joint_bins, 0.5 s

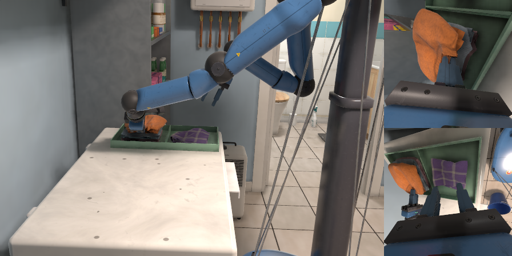R joints -2 -19 140 7 -97 -87, 378 -175 158, 41 14 -90, -91 0 -41, 37. L joints -11 43 30 53 -70 -7, 635 -64 65, 0 -77 -64, 0 64 -77, 4. Torso joints 767. Base. Camera 395 1366 502, 3 -96 -29, -100 -4 2

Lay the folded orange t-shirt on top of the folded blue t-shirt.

128 128 128 128 128 128 101 129 127 131 128 126 129 61 128 128 128 128
